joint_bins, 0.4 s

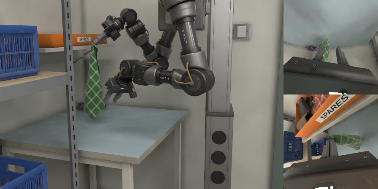R joints 18 5 -35 139 7 -100 -126, 482 -71 1198, 73 31 -61, -10 -84 -54, 2. L joints -20 6 -19 122 -18 -58 -8, 366 86 945, 57 -38 -73, 68 72 14, 36. Torso joints 945. Base. Camera -79 1489 1236, 21 -96 -18, -98 -21 -1

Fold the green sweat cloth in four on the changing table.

128 128 128 128 128 128 128 4 128 128 128 128 128 128 128 84 128 128 128 128
